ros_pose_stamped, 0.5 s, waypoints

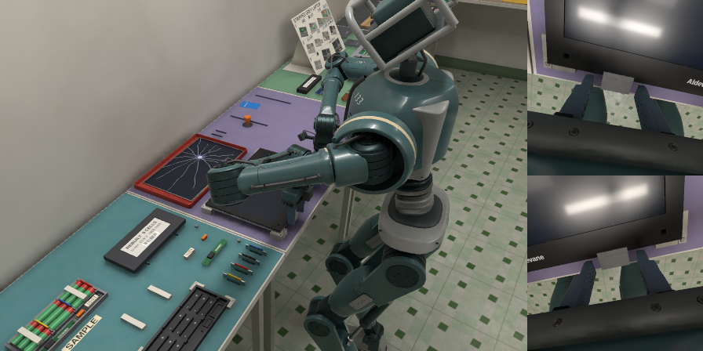R 244 -120 42, 0 -1 -100, -8 -100 1, 54. L 259 80 40, -1 0 -100, -8 -100 0, 54. Base. Camera -59 1031 937, 33 -73 -60, -92 -40 -1
right_pose: {position: {x: 0.2443, y: -0.1197, z: 0.0417}, orientation: {x: 0.999, y: -0.040, z: -0.001, w: 0.004}}
right_gripper: {position: 0.0539}
left_pose: {position: {x: 0.2591, y: 0.0798, z: 0.0402}, orientation: {x: -0.999, y: 0.039, z: 0.003, w: 0.000}}
left_gripper: {position: 0.0539}
base: {forward: 0.0000, left: 0.0000, turn_left: 0.000}

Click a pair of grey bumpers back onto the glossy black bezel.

right_pose: {position: {x: 0.2509, y: -0.1585, z: 0.0642}, orientation: {x: 0.999, y: -0.039, z: -0.001, w: 0.004}}
right_gripper: {position: 0.0259}
left_pose: {position: {x: 0.2885, y: 0.0950, z: 0.0633}, orientation: {x: -0.999, y: 0.039, z: 0.002, w: -0.001}}
left_gripper: {position: 0.0259}
